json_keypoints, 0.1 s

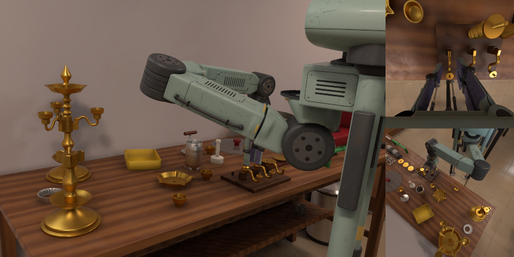R 446 -256 97, 4 -6 -100, -33 -94 5, 30. Base. Camera 42 813 467, 49 -84 -24, -85 -52 6
{"arm": {"points": [440.7, -248.3, 216.3, 453.9, -232.2, 95.5, 437.5, -279.5, 97.8]}, "base": [0.0, 0.0, 0.000]}

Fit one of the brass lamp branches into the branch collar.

{"arm": {"points": [440.6, -248.3, 209.3, 453.7, -232.2, 88.5, 437.7, -279.5, 90.8]}, "base": [-0.1, 0.0, 0.000]}
